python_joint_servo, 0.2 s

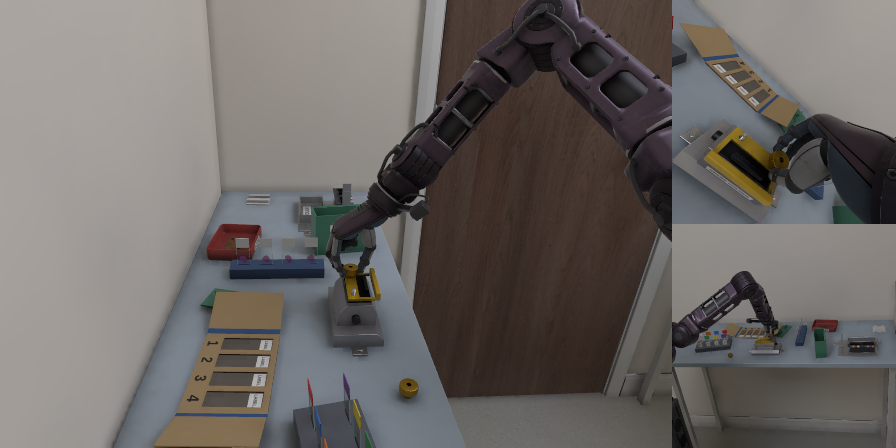R joints -21 128 -24 111 39 -3 85, 428 -412 87, 0 1 -100, 100 -1 0, 16, tips 12 24 104, 22 54 105, 3 53 105, -8 34 48, -18 34 43. Torso joints 635. Base. Camera 518 272 476, -8 -91 -41, -100 8 3
arm.servo_j([-0.370, 2.231, -0.418, 1.943, 0.689, -0.058, 1.486])
arm.gripper.move(0.016)
arm.move_thumb(0.012, 0.024, 0.104)
arm.move_index(0.022, 0.054, 0.105)
arm.move_middle(0.003, 0.053, 0.105)
arm.move_ring(-0.008, 0.034, 0.048)
arm.move_little(-0.018, 0.034, 0.043)
torso.move(0.635)
base.move(0.000, 0.000, 0.000)

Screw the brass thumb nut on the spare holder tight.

arm.servo_j([-0.354, 2.181, -0.313, 2.037, 0.799, -0.430, 1.645])
arm.gripper.move(0.002)
arm.move_thumb(0.017, 0.055, 0.090)
arm.move_index(0.018, 0.038, 0.100)
arm.move_middle(0.004, 0.039, 0.098)
